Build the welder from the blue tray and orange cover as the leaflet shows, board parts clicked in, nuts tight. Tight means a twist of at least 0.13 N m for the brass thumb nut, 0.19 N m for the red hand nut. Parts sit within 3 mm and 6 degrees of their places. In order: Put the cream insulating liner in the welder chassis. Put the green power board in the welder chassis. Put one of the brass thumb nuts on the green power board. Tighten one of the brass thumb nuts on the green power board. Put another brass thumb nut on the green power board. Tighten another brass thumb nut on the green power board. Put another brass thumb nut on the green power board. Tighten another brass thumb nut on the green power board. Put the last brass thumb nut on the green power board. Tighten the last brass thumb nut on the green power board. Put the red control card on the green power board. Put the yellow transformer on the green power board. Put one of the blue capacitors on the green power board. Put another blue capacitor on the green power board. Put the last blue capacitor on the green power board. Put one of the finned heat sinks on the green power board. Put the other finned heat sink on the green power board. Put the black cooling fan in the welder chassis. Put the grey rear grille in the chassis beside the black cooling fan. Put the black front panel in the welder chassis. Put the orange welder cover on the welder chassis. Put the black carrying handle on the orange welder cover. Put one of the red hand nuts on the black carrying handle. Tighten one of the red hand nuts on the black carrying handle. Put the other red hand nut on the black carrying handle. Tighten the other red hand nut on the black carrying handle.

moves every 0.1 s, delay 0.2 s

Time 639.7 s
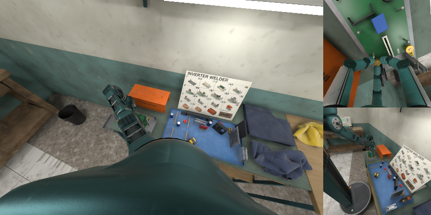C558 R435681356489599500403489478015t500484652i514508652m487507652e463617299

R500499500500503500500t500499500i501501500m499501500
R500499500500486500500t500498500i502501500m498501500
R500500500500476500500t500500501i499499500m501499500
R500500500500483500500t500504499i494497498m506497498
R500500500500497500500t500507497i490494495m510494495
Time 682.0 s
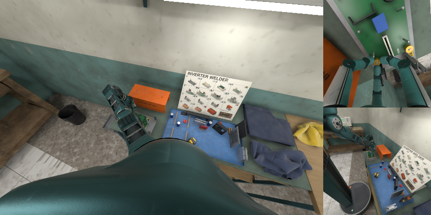C558 R435681356489599500403490477015t500483652i515508651m488507651e463617299

R500498499500502500500t500497500i502501501m499501500
R500496499500505500500m498501500
R500496500500504500500i502501500
Ri502501500m498501500
R500499500500501499500t500499500i502501500m496502501
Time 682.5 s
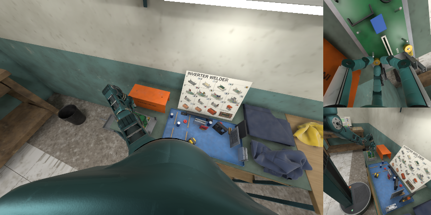C558 R435680355489599501402490480019t500481652i515509652m487508651e463617298

R499500500500502498500i502501500m496502501
Rt500498501i502501501m496502502
R500500500m497501501
hold
hold
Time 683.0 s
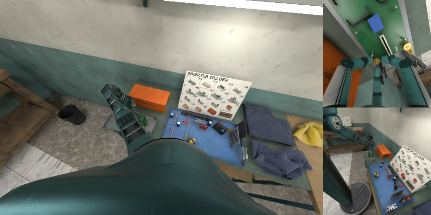C558 R435679356491600501402491483025t500479652i518510652m482510652e462615299

hold
hold
R501503500500498500500t500502499i497498499m503499499
R502505500500495500500t500506498i493496497m507496497
R502504500501495500500t500502499i497498499m502499499
R500502500501496500500t500504498i494497497m506497497
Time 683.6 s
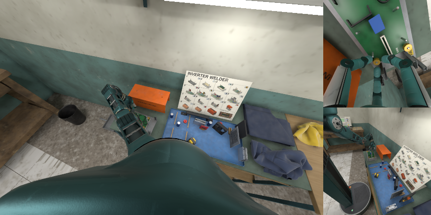C558 R435680356491600501402491482027t500478652i519511653m481511652e462616299

R500501500500497500500t500498502i503502502m497501502
Rt500498502
Ri504503502
hold
R500501500i501500500
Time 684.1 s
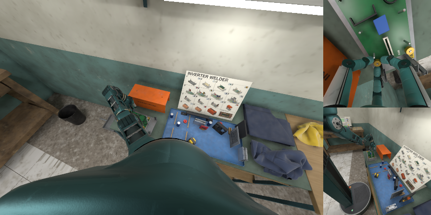C558 R435681356491600501403492476021t500482652i516509652m484509652e463617298

Rt500497501
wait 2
Rt500495501i501500500
R500501500
R499501500t500503501i495497500m505497500
Ri495497500
Rm505497500
Rt500501499i498499499m502499499
Rt500507496i490494494m511494494
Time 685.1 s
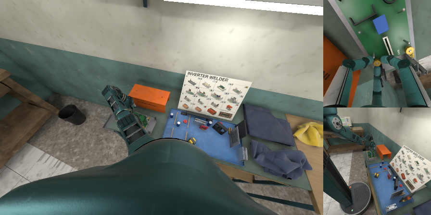C558 R435681356491600501403492476018t500482653i515509653m485509653e462617298

Rt500517491i479488486m522487485
Rt500524486i470483477m531482476
Rt500522487i473484479m528484478
R500500500500504500500t500516491i479488486m522487485
R500500500500510500500
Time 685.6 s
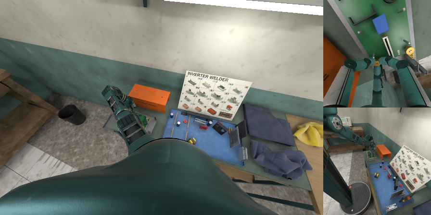C558 R435681356491600501403492476011t500486651i512507651m488507652e462617298

R500500500500515500500
R500500500500516500500t500518491i478487485m524486483
R500500500500512500500t500520489i475485482m527484480
R500500500500506500500t500522486i472484478m529483476
Rt500523485i470483476m531482475
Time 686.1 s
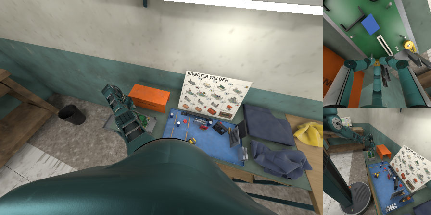C558 R435681356492600503400492495012t500486651i512507651m488507652e461614300

Rt500523486
R500499500
Rt500517491i476486483m525485482
Rt500515492i479488485m523487484
hold
Rt500517491i477487484m524486483
Rt500519489i474485481m527484480
R500499500t500522487i471484478m530483477
Rt500523486i470483476m531482475
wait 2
Rt500512494i483491490m517490490
Rt500499500i499500500m501500500
Ri501500500m499500500
Rt500499500i501501500m499501500
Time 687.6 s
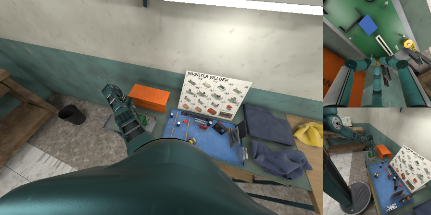C558 R435681356492600503400492500011t500486651i512507651m488507652e461613301

Rt500499499i501501499m499501499
Rt500498499i502501499m498501499
Rt500498499
Rt500498500
R500500500t500498501i502501501m498501501
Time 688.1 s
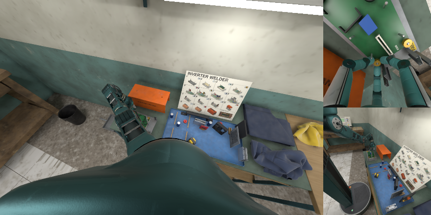C558 R435681356492600503400492500018t500483651i515509651m485509652e461613301

Ri502501501
Rt500498501i502501501m498501500
Rm498501500
hold
R500500500500493500500t500499501
R500500500500480500500t500498501
R501500500500478500500
R501500500500488500500
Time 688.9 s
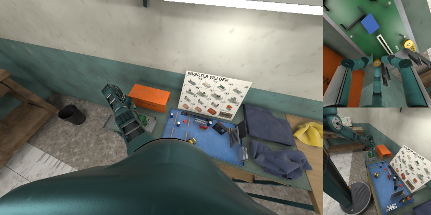C558 R435681356492600502401492491025t500479652i518510652m482511652e461613301

hold
hold
Rt500501500
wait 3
Rt500499500
R500501500
hold
hold
R500501500t500504500i497498500m504498500
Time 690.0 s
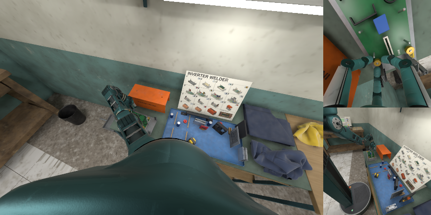C558 R435681356491600501403492476025t500479652i518510652m482511652e462617298

hold
R500501499i496498500m504498500
Rt500504500i496498500m504498500
Rt500499500i499500500m501500500
Rt500507497i490494495m510494495
Rt500516491i479488485m522487485
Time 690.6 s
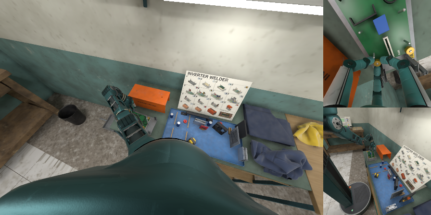C558 R435681356491600501403492476017t500483652i515508652m485509652e462617298

Rt500525485i469482475m531482475
R500500500500504500500i471483476
R500499500500510500500m529483477
R500499500500514500500i472484478
R500499500500516500500
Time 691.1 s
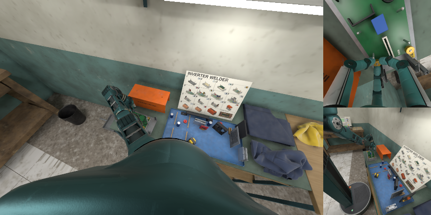C558 R435681355492600501403492478011t500486651i512507651m488507651e462617298

R500499500500513501500
hold
hold
hold
hold
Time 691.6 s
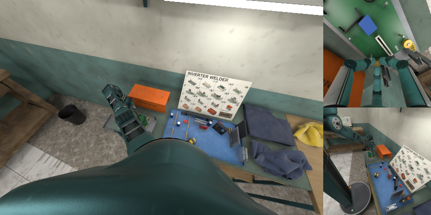C558 R435681355492600503400492499011t500486651i512507650m488507651e461613301

R500499501500501500500
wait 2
Rt500518490i478487485m523486484
Rt500506497i492495496m508495496
Rt500499500i501500500m499500500
Rt500499500
R500499500t500499500i501501500m499501500
Rt500498499i501501499m499501499
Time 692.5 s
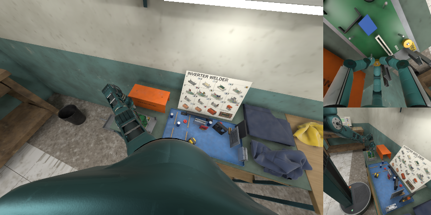C558 R435681356492600503400492500015t500484651i513508651m486508652e461612301

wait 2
R501500500t500501500
Rt500500501i501501501m498501501
Rt500499501i502501501m498501501
Rt500498501m498501501
Rt500498501i502501501m498501501
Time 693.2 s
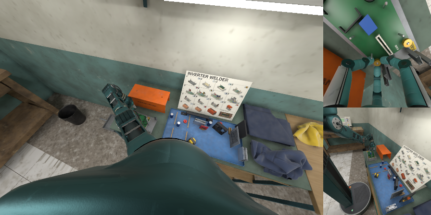C558 R435681356492600503400492500019t500482651i515509651m484509651e461613301

Rt500498501
Rt500498501i502501501
hold
R500501499t500498501
hold
Rt500498501
hold
R500501500t500497501
R500501500500492500500
R500501500500480500500
R501501500500478500500
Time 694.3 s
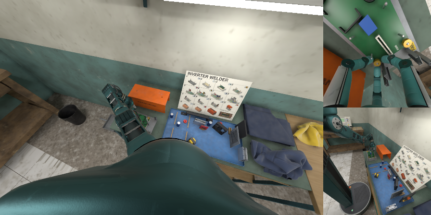C558 R435681356492600503400492499025t500480652i518510652m482510652e461613301

R501501500500488500500
hold
R500501501
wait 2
Rt500504500i496498500m504498500
R500501501500501500500
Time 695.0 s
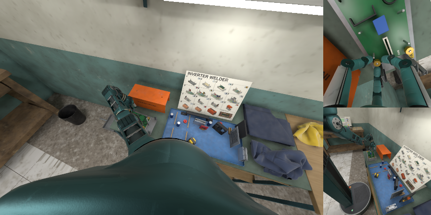C558 R435681356492600501403492476025t500479652i518510652m482510652e462617298

R500501501500506500500t500505500i496497500m504498500
R499501500500512500500t500505500i496497500m504498500
R500501500500516500500t500502499i496498498m504498498
R500501499500515500500t500510495i485491491m515492491
R500501500500509501500t500518489i474485481m525485481
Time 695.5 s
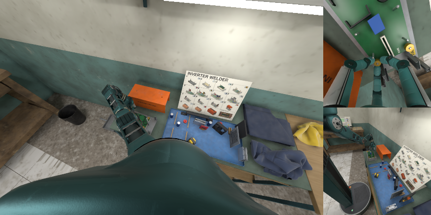C558 R435681356492600502401492488015t500485652i514508653m486508653e461615299

R500500500t500523485i470483476m530483476
R500499500500501500500m530483476
R500499500
hold
hold
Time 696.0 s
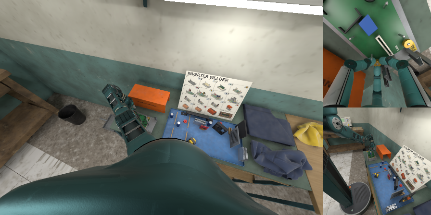C558 R435681355492600503400492500011t500487650i512507651m487507651e461613301

hold
hold
R500498501
hold
hold
Rt500511494i484491490m517490490
Rt500501500i499500500m501500500
Rt500499500i501500500m499500500
Rt500499500i501500500m499501500
Rt500499499i501500499m498501499
Rt500499499
Rt500499499i500500499
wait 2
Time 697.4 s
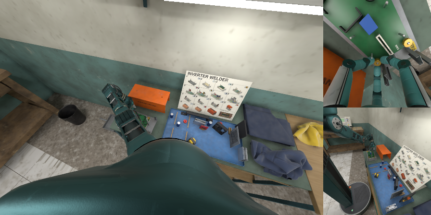C558 R435681356492600503400492500018t500483650i515509652m485509651e461612301

Rt500501500
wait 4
R500501499
hold
hold
hold
R500500500500486500500
R500500500500475500500
R501500500500482500500
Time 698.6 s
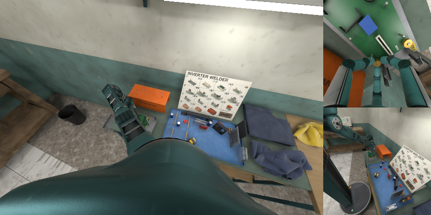C558 R435681356492600503400492500018t500484650i515509651m485509651e461613301

hold
R500500500500499500500
Rt500498501i502501501m498501501
Rt500497502
Rm498501501
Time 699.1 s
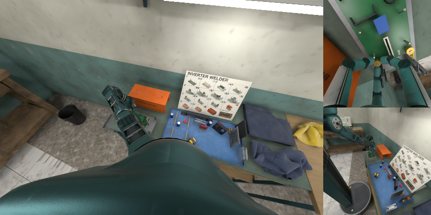C558 R435681356491600501403492475018t500484650i515509651m484509651e462617298

Rt500497501i502501500
hold
Rt500496501m499501500
hold
R500500500t500500501i499499500m502499500
Rt500503501i497498501m504498501
hold
Rt500505500i496498500m504498500
Rt500504500i495497500m504498500
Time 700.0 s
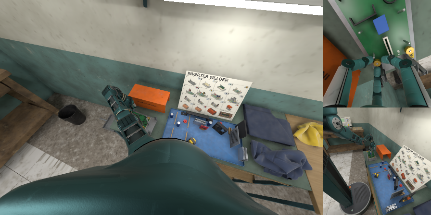C558 R435681356491600501403492476022t500481652i517510652m483510652e462617298

Rt500506497i492495496m509495495
Rt500515491i481489487m521488486
Rt500519488i476486482m526485481
R500500500500502500500t500514492i482490488m520489487
R500499500500507500500t500515492i480488487m522487485
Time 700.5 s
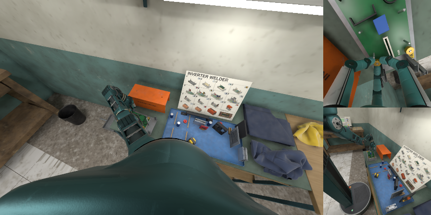C558 R435681356491600501403492476013t500486652i513507652m487507652e462617298

R499499499500513500500i479488486
R499499499500516500500t500516491m523487484
R500499500500516500500t500519489i476486483m526485481
R500499500500510500500t500521487i473485480m528483478
Rt500524485i471483476m531482475
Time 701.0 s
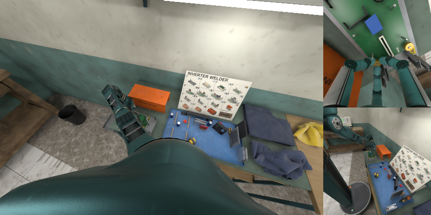C558 R435681355492600502401492489012t500486651i512507651m487507652e461614300

Ri471483477
hold
hold
hold
hold
R500498500
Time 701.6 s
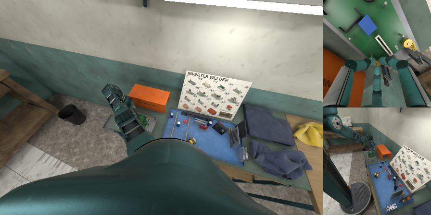C558 R435681355492600503400492501011t500486651i512507651m488507652e461612301

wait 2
Rt500513493i484491490m517490489
Rt500501500i499500500m500500501
Rt500499500i501500500m499500500
Rt500499500i501501500m499501500
Rt500499499i501501499m499501499
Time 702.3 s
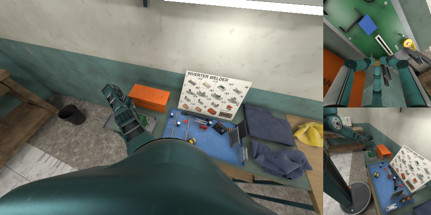C558 R435681356492600503400492501013t500485651i513507652m487507652e461612301

Rt500498499i501501499m498501499
Rt500496499i503502499m497502499
Rt500497500i502501500m498501500
Ri502501501m497502501
Rt500499501i502501501
Rt500498501
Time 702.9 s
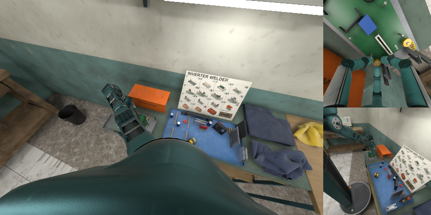C558 R435681356492600503400492501022t500480651i517510651m484510652e461612301

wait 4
R500501500
hold
hold
R500500500500486500500
R500500500500474500500
R501500499500481500500
hold
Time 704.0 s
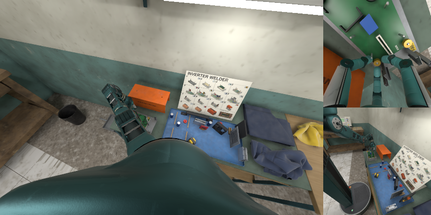C558 R435681356492600502401492492026t500478652i518511652m482511653e461614300

hold
hold
hold
hold
R500500501t500502501i499499501m503499500
Rt500504500i497498500m504497500
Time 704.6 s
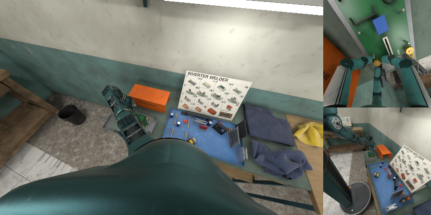C558 R435681355491600501403492476026t500478652i518511652m482511653e462617298

Rt500505500i496498500
Rt500505500i495497500m505497500
Rt500505500
Rt500502499i498499498m503498498
Rt500511494i485492491m515491490
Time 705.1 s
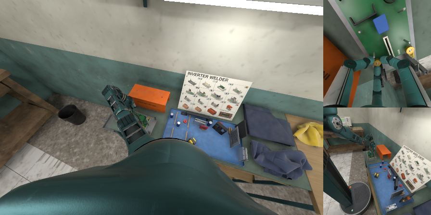C558 R435681356491600501403492476016t500484653i515508653m486508653e462617298

Rt500519488i475486482m526485481
R500500500500501500500t500523486i471483478m529483477
R500499499500507500500t500523486i471483477m530483476
R500499499500513500500m530483476
R499499499500516500500t500522486i471483477m531482475
R499499499500516500500
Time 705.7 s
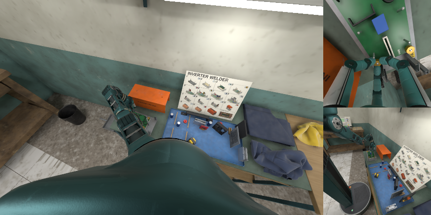C558 R435681356491600501402492481011t500487651i513507651m488507651e462616299

R500499500500510500500
hold
hold
hold
hold
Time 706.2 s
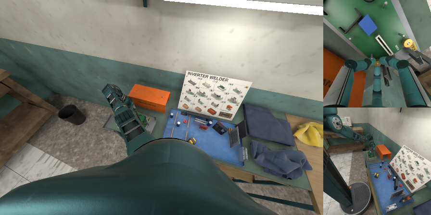C558 R435681356492600503400492501011t500487651i513507651m488507651e461612301

R499498500
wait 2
Rt500512494i484491490m517491490
Rt500501500i499500500m501500500
Rt500499500i501500500m499500500
Rt500499500i501501500m499501500
Rt500499499i501501499m499501499
Rt500499499i502501499m498501499
Rt500498499i502501500m497501500
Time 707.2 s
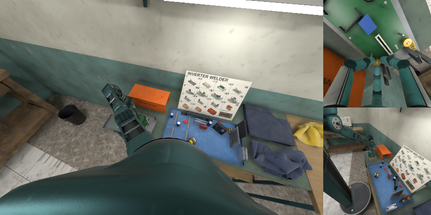C558 R435681356492600503400492501016t500484652i515509652m486508652e460612301

Rt500498499i502501500
hold
Rt500501500
Rt500501500i501501500
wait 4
R500501500
hold
hold
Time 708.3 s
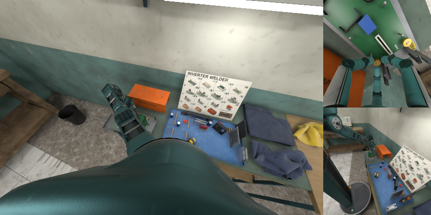C558 R435681356492600503400492501021t500482651i517510651m484509652e460612301

Ri499500500
hold
R500500500500498500500
R500500500500486500500
R500500500500476500500t500499501m498501500
R501500499500482500500t500497501i501501501
Rt500497501m498501500
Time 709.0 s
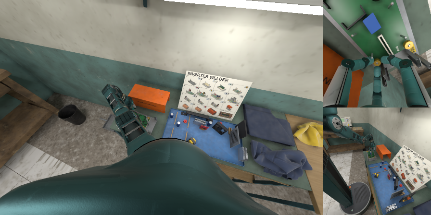C558 R435681356492600502401492492021t500482651i517510651m484509652e461614300

R500500500t500497501i502501501
hold
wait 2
R500500501
Rt500501501i498499501m501499501
Rt500504501i496498501m503498501
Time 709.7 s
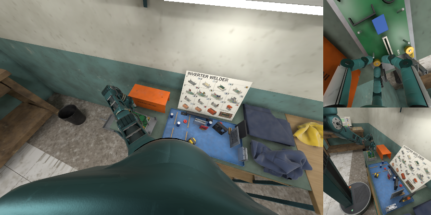C558 R435681356492600501403492477026t500479652i519511652m482511652e462617298

Ri496498500
R499501500t500505500i495497500m505497500
Rt500502499i498499499m502499499
Rt500509496i488493494m511493494
Rt500518490i477487484m522487485
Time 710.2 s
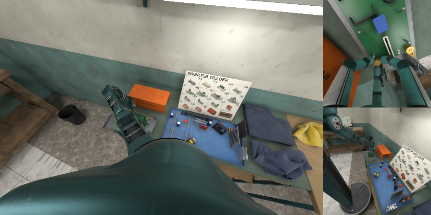C558 R435681356492600501403492477018t500483653i515509653m485509653e462616299

Rt500523486i472484479m527484480
hold
R500499500500506500500t500523487i472484480
R500499499500514500500t500525485i470482476m528484477
R500499499500517500500
